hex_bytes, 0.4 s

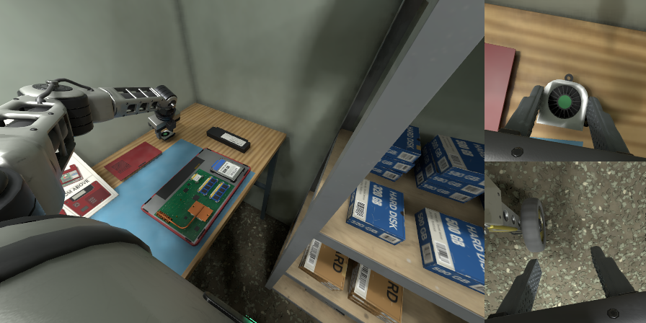R 212 850 -279, 12 99 10, 94 -8 -33, 60. L -332 462 600, -37 89 27, 59 0 81, 51. Base. Head 28 47. Camera 1348, 0 73 68, 100 0 0

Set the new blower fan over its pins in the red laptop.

8008008008008008007546E07DB567771797990A3D800800800800800
